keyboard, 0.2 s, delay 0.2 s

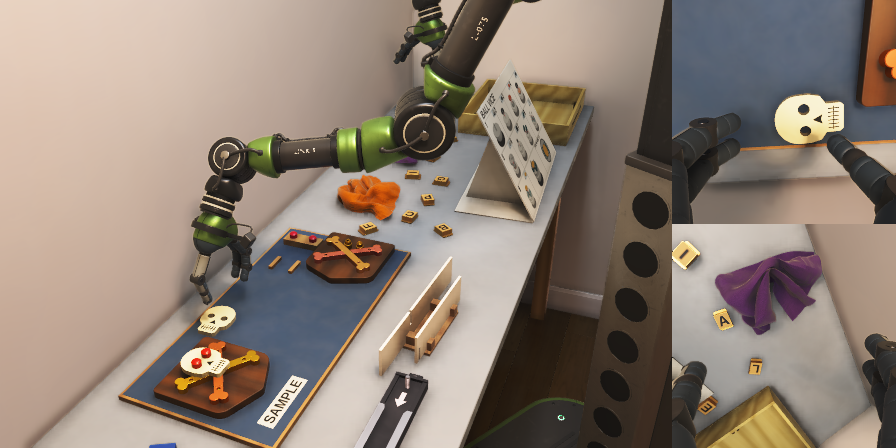R 198 576 1811, -20 95 23, -64 -31 71, 126, tips 0 -75 146, 12 74 147, -12 74 147. L -243 732 1071, 1 100 0, -56 1 -83, 71, tips 0 45 146, 12 -43 147, -12 -44 147. Base. Camera 815, -2 50 87, 100 4 0

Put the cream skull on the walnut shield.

L> a3 f4 s2 e5
